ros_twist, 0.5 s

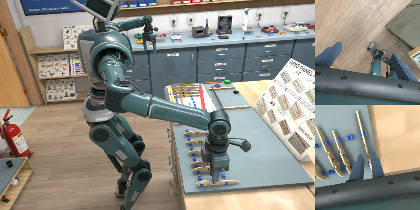R 326 -665 61, 0 -1 -100, -18 -98 1, 17. L 332 445 193, 0 1 -100, 40 -92 -1, 110. Base. Camera 60 -1142 637, 16 86 -49, 97 -22 -6

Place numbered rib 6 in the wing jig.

right_twist: {linear: {x: 0.003, y: -0.001, z: -0.041}, angular: {x: 0.00, y: 0.00, z: 0.01}}
right_gripper: {position: 0.017}
left_twist: {linear: {x: 0.000, y: 0.000, z: 0.000}, angular: {x: 0.00, y: 0.00, z: 0.00}}
left_gripper: {position: 0.110}
cmd_vel: {linear: {x: 0.000, y: 0.000}, angular: {z: 0.000}}
